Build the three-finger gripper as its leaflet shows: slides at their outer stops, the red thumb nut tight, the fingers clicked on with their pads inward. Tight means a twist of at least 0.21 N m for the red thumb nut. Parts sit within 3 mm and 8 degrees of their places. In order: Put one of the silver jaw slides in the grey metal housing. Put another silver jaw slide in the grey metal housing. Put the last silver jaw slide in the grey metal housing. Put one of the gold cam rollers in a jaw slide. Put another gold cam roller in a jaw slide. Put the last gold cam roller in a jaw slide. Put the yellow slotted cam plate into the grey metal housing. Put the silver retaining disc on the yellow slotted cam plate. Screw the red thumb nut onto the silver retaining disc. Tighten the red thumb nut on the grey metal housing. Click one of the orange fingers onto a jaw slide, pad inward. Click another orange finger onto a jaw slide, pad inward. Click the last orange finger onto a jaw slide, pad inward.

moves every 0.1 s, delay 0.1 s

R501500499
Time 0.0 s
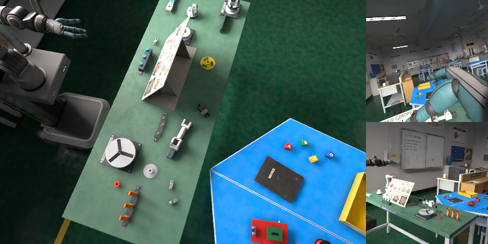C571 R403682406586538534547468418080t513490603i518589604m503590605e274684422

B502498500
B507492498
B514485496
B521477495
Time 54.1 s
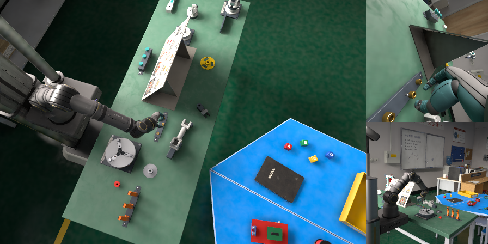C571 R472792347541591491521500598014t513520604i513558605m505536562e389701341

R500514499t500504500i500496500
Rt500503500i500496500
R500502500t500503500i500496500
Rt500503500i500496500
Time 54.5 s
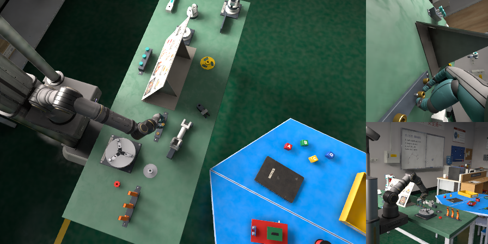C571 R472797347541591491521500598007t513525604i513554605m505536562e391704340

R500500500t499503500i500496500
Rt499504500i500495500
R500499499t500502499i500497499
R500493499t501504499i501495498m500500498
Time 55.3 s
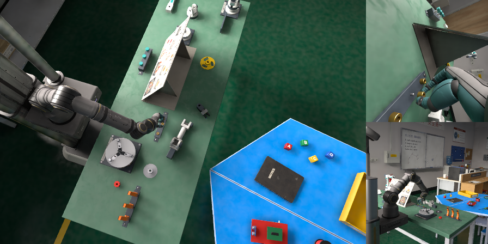C571 R471793347541591491522500598003t513527604i513549605m505537560e389701341

R452477473500513500500i501494498
R449482470500513500500
R448485469500513501500
R447488470500513501500
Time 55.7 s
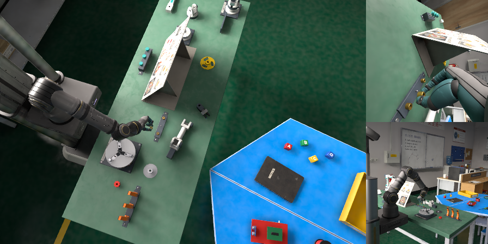C571 R456785338540590485536500593003t513528605i513550606m506537557e376690343

R447490470500513501500
R446493469500513501500
R447495469500513501500
R451500471500512501500
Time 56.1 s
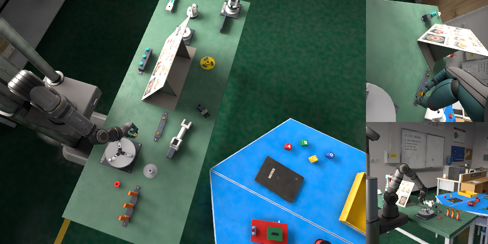C571 R437781327537590478551500586003t513528605i513550606m506537557e363683346

R457505475500512500500
R468509481500511500500
R478511487500510501500
R489508493
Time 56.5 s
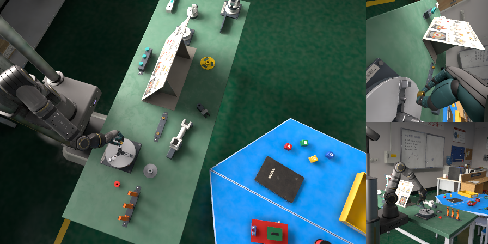C571 R421782318534590473563500578003t513528605i513550606m506537557e356681348

R495504496500503501500
R499501499
hold
hold
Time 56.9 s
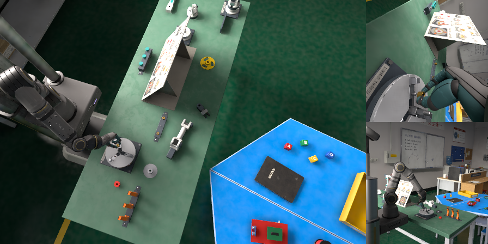C571 R418784317531591471567500574003t513528605i513550606m506537557e356681348

hold
hold
R501500500
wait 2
R501503500501500499500
R500506500502500499500
R500508500
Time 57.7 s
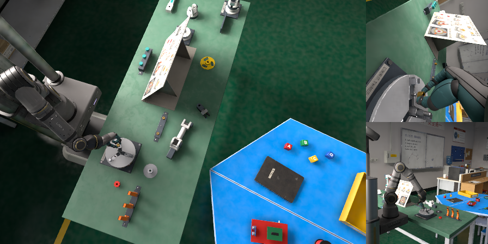C571 R418785317532591472567500575003t513528605i513550606m506537557e356681347

R500508499
R500508500
R501508500
R500506500
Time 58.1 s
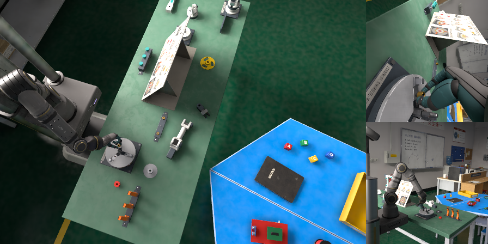C571 R418787317532591473567498575003t513528605i513550606m506537557e358682345

R500504500
R500502500
hold
hold
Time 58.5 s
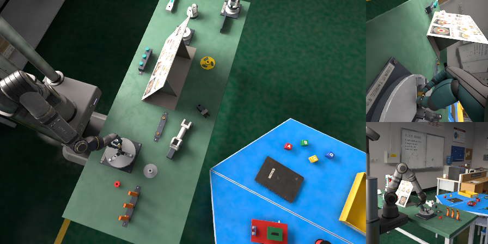C571 R418789317532591473567498574003t513527605i513550606m506537557e359682344

R501501500t501505499i500496499m500500499
Rt500502500i500499500
R501502500t500499500i500501500m500500501
Ri500501500m500500501
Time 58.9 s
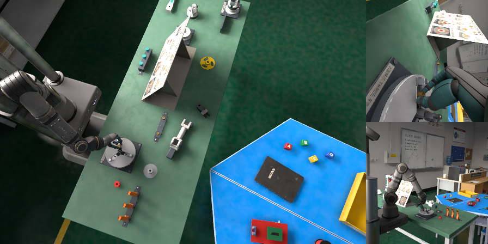C571 R418789317532591473567499574003t513527605i513550606m506537556e359682344

R500499499t501498500i500502500
R500496499t501497500i500503500
R500492499t501494500i500506500
R502487501500501499500t500494500i500507500m500500502
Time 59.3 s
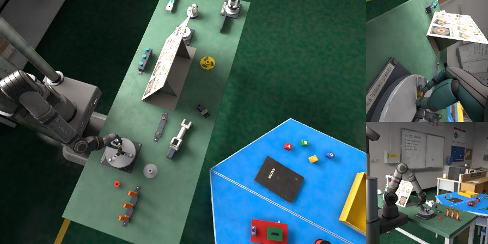C571 R418788317532591473567499575007t513525605i513552606m506537557e359682344

R512483506500503500500
R524480513500504500500
R539482522500505500500m500500502
R549487530500506500500m500500503
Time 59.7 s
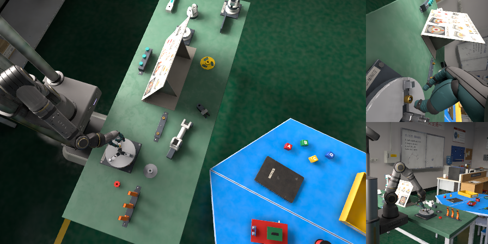C571 R423783320531591472569499572015t513520605i513559606m506537559e356681348

R556494535500507500500
R558500538500507500500
R557505540499507500500
R556508541499506500500t500501500
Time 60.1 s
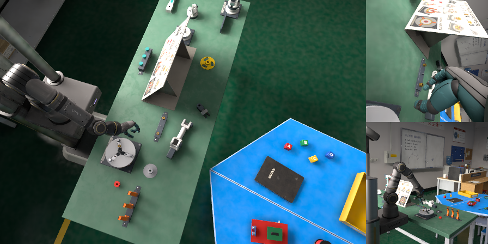C571 R442781332528591469575499566015t513519605i513559606m506537562e360681350

R555511542499506500500
R554513543500506500500
R549516542500507500500
R543517538500506500500
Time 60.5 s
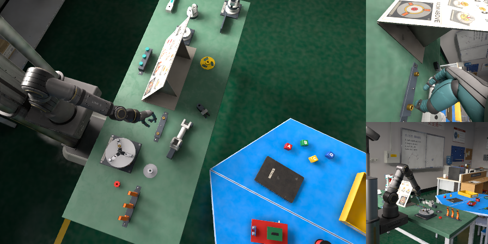C571 R461785346525591467580500561014t513520605i513559606m506537562e372686350

R532517529500506500500
R523515520500505499500
R512510510
hold
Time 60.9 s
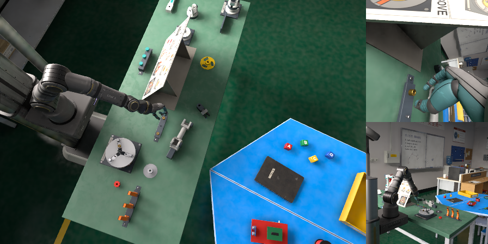C571 R472791356523591465584500555014t513520605i513559606m506537562e384692357

hold
hold
hold
hold
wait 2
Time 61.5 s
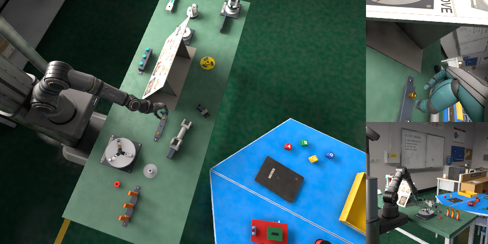C571 R472791357523591465584500554014t513520605i513559606m506537562e385693360

hold
R500509498t500506500i500493500
R500516498
R500518498t500506499i500493499
R500513499t500506499i501493499
Rt500505500i501494500
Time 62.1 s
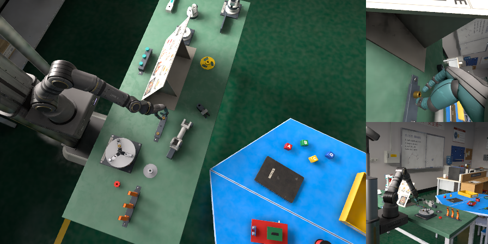C571 R472796357523591465584500554006t513526605i513553606m506537562e387695363

R499503499t500499500i500499500
Rt500503498i500496498m500500499
R500500499t500505498i500495498m500500497
R500493499t501507498i501494498
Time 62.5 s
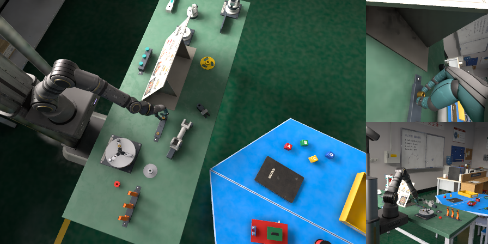C571 R472797356523591465584500554004t513527605i513550606m506537562e388696364

R499484498500501500500m500500497
R494471490500507500500m500500497
R488463480500513500500
R479463467500518500500m500500498
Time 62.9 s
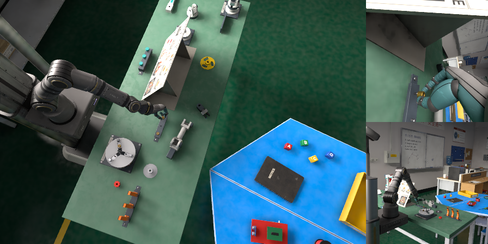C571 R472793356522591464585500553003t513528604i514550605m506537558e386694362

R471470457500519500500
R464477452500520501500
R459481450500520501500
R456483452500520501500
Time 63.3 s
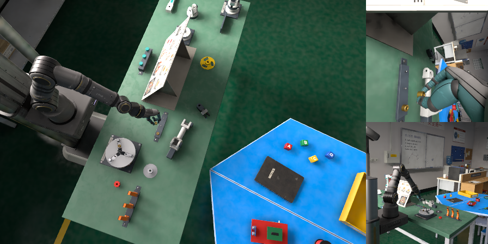C571 R463782342514591460594499533003t513528604i514550605m506537556e375686361

R454484453500520500500
R455485457500520500500
R456487460500519500500
R458489464500517501500
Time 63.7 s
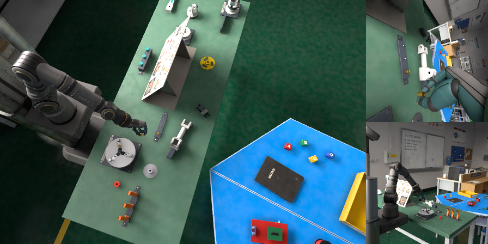C571 R447776326505591458600499510003t513528604i514550605m506537556e364682363

R460491467499516501500
R461493470499515501500
R457497469499517500500
R452501468499518500500
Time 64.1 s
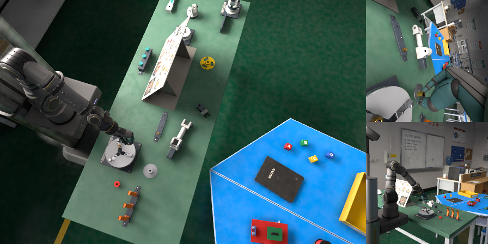C571 R432773315496591459599500490003t513528604i514550605m506537556e355680365

R459509472499518500500
R471517480499516500500
R482524487500515501500
R490526493500514501500
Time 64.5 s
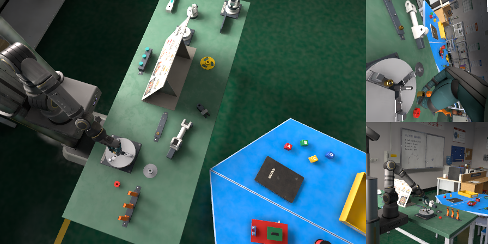C571 R417775305488591460595499470003t513528604i514550605m506537556e356680372

R496524497500513501500
R499516499
R500508499500504500500
R500502499
